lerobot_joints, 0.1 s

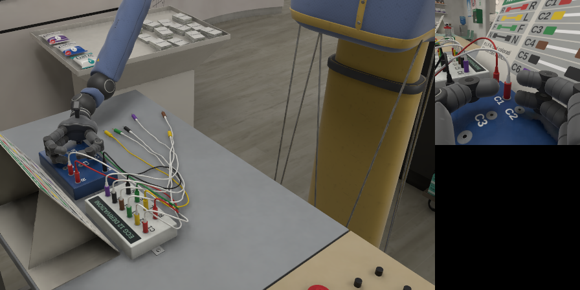R joints 29 60 -72 79 24 37 153, 805 -396 81, 68 73 -5, 74 -68 1, 21, tips 0 -22 159, 15 21 160, -15 21 160. Torso joints 927. Base. Camera 1382 607 836, -64 -55 -54, -67 75 3
{"j1.pos": 29.2, "j2.pos": 59.7, "j3.pos": -72.1, "j4.pos": 79.1, "j5.pos": 23.8, "j6.pos": 36.5, "j7.pos": 152.8, "grip.pos": 14, "thumb_x.pos": 0.0, "thumb_y.pos": -22.3, "thumb_z.pos": 158.5, "index_x.pos": 15.2, "index_y.pos": 20.7, "index_z.pos": 159.8, "middle_x.pos": -15.2, "middle_y.pos": 20.8, "middle_z.pos": 160.2, "t1.pos": 926.8, "forward.pos": 0.0, "left.pos": 0.0, "turn_left.pos": 0.0}

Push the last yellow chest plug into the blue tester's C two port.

{"j1.pos": 34.1, "j2.pos": 66.4, "j3.pos": -74.9, "j4.pos": 87.7, "j5.pos": 16.0, "j6.pos": 29.3, "j7.pos": 151.4, "grip.pos": 15, "thumb_x.pos": 0.0, "thumb_y.pos": -23.2, "thumb_z.pos": 158.5, "index_x.pos": 15.2, "index_y.pos": 21.1, "index_z.pos": 160.1, "middle_x.pos": -15.2, "middle_y.pos": 21.2, "middle_z.pos": 160.2, "t1.pos": 927.4, "forward.pos": 0.0, "left.pos": 0.0, "turn_left.pos": 0.0}
